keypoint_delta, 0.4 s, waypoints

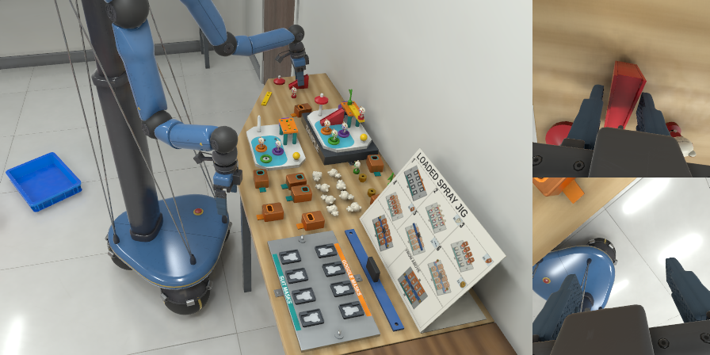R -105 991 1070, 0 100 0, -23 0 -97, 94. L 165 1057 1937, 14 99 2, 16 0 -99, 39. Base. Camera 1894, 1 64 76, 100 -1 0

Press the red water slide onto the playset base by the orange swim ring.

R500500500 L500500500494501538506500461 B500500500
